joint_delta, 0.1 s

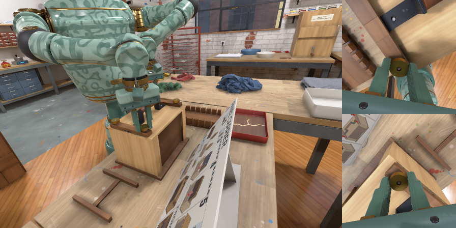R joints 78 7 -85 50 110 -102 -96, 562 -78 204, -1 1 -100, -17 -98 -1, 27. L joints 100 22 -119 113 107 -74 92, 358 76 205, 1 -1 -100, -32 -95 0, 27. Torso joints 515. Base. Camera 962 -253 457, -73 51 -46, 60 80 -7

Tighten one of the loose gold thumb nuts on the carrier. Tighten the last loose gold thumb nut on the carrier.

R508505480508512514797489 L476513528501499464217489 B500500500
